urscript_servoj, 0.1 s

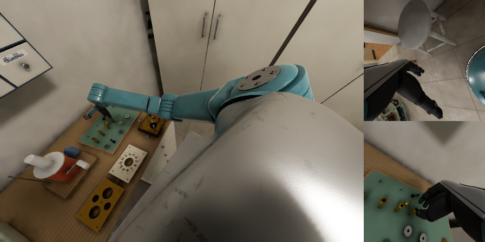R joints 51 10 -35 64 10 -67 35, 652 -161 843, 0 1 -100, 99 -10 0, 14, tips 15 32 125, 24 62 126, 6 61 125. L joints -17 37 -34 101 7 -83 80, 103 306 611, -63 -10 -77, -52 -68 51, 96, tips 15 12 123, 21 -106 124, 4 -106 125. Torso joints 319. Base. Camera 104 -59 1363, 31 -46 -83, -83 -56 0
servoj([0.8930, 0.1689, -0.6082, 1.1175, 0.1791, -1.1662, 0.6033]) # right
rq_move(217) # right
set_thumb([0.015, 0.032, 0.125]) # right
set_index([0.024, 0.062, 0.126]) # right
set_middle([0.006, 0.061, 0.125]) # right
servoj([-0.2965, 0.6374, -0.6006, 1.7713, 0.1257, -1.4490, 1.4002]) # left
rq_move(0) # left
set_thumb([0.015, 0.012, 0.123]) # left
set_index([0.021, -0.106, 0.124]) # left
set_middle([0.004, -0.106, 0.125]) # left
set_torso([0.319])
set_base([0.000, 0.000, 0.0000])

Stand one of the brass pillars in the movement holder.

servoj([0.8899, 0.1693, -0.6084, 1.1157, 0.1778, -1.1616, 0.6042]) # right
rq_move(212) # right
set_thumb([0.015, 0.029, 0.125]) # right
set_index([0.024, 0.064, 0.126]) # right
set_middle([0.006, 0.064, 0.125]) # right
set_base([0.000, 0.000, 0.0002])
